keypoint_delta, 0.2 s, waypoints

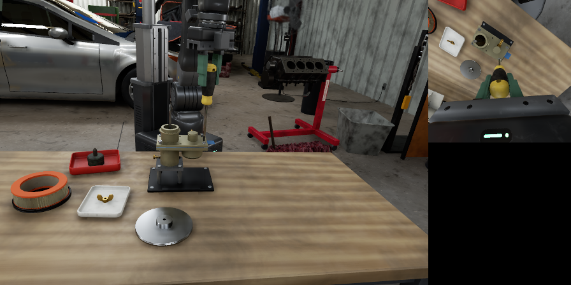R -4 140 727, -1 100 -1, 72 1 69, 32. Base. Camera 439, 3 39 92, 100 -7 0

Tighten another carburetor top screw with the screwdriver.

R500500501525499496478499503 B500500500
